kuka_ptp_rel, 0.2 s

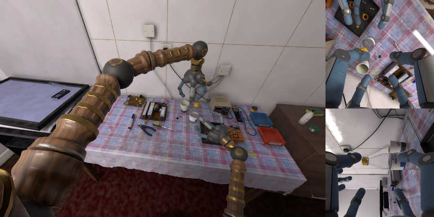R joints -44 0 57 108 72 -50 160, 744 -182 902, 83 56 -1, -39 58 -71, 122, tips 0 -71 179, 71 0 179, 0 71 179, -71 0 179. L joints 4 97 -93 58 -82 91 -131, 797 -74 1052, 1 0 -100, -100 7 -1, 72, tips 0 46 179, 46 0 179, 0 -46 179, -46 0 179. Torso joints 278. Camera 100 10 1533, 75 11 -66, 14 -99 0

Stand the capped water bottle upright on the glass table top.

R: PTP_REL {A1 0.58, A2 -3.68, A3 -0.13, A4 3.82, A5 1.43, A6 0.11, A7 2.55}
R: GRIP(121.8)
L: PTP_REL {A1 5.17, A2 0.96, A3 0.77, A4 6.58, A5 0.65, A6 0.21, A7 1.45}
L: GRIP(72.0)
